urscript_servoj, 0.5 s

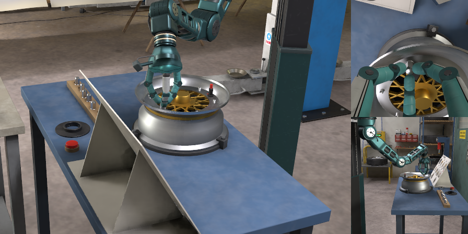R joints -62 43 76 23 -86 148, 309 512 139, 0 0 -100, 15 -99 0, 13, tips 0 -15 151, 13 7 151, -12 7 151. Torso joints 745. Base. Camera 264 2001 813, 1 -90 -44, -100 -3 4
servoj([-1.0735, 0.7485, 1.3312, 0.3989, -1.4987, 2.5847])
rq_move(233)
set_thumb([0.000, -0.015, 0.151])
set_index([0.013, 0.007, 0.151])
set_middle([-0.012, 0.007, 0.151])
set_torso([0.745])
set_base([0.000, 0.000, 0.0000])

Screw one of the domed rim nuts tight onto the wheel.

servoj([-1.0232, 0.9671, 0.8375, 0.7192, -1.8168, 1.6378])
rq_move(238)
set_thumb([0.000, -0.014, 0.151])
set_index([0.011, 0.006, 0.151])
set_middle([-0.011, 0.006, 0.151])
